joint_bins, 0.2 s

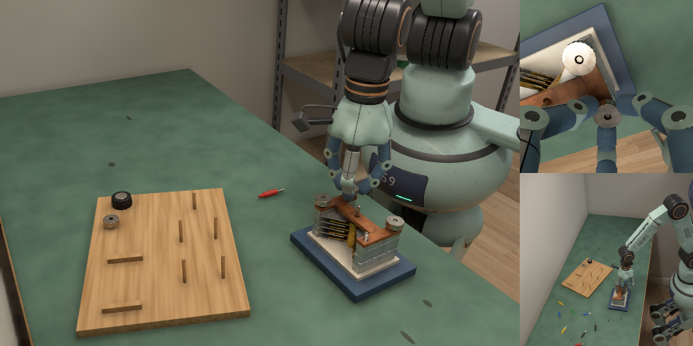R joints -15 8 123 -4 40 171, 350 97 98, -1 0 -100, -90 -45 0, 19, tips 0 -16 146, 16 8 147, -15 9 147. Torso joints 223. Base. Camera 890 457 497, -59 -62 -52, -74 67 3

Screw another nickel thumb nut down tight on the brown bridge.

128 127 129 129 127 119 9 128 121 131 137 133 133 120 132 132 128 128 128 128
